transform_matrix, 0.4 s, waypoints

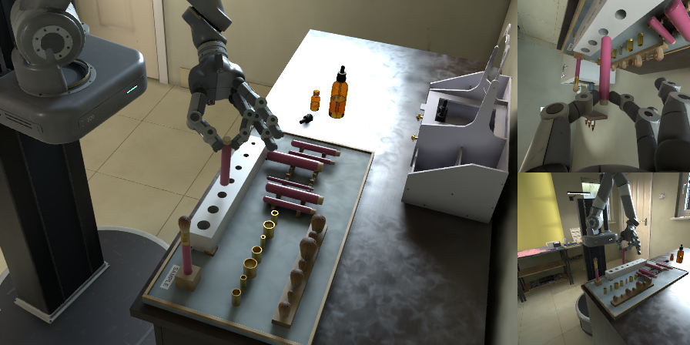R 410 71 188, 58 -65 -49, 74 67 -3, 11, tips 0 -18 175, 30 95 176, 0 17 177, -30 95 177. Base. Camera 893 -697 865, -36 68 -64, 87 49 3
matrix: -0.353 0.737 0.576 0.410 0.343 0.675 -0.653 0.071 -0.870 -0.033 -0.491 0.188; gripper: 0.011; thumb: 0.000 -0.018 0.175; index: 0.030 0.095 0.176; middle: 0.000 0.017 0.177; ring: -0.030 0.095 0.177
base: 0.000 0.000 0.000

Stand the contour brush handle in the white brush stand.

matrix: -0.271 0.765 0.584 0.403 0.321 0.644 -0.695 0.063 -0.907 -0.001 -0.420 0.180; gripper: 0.000; thumb: 0.000 0.011 0.159; middle: 0.000 -0.028 0.150; ring: -0.030 0.094 0.177
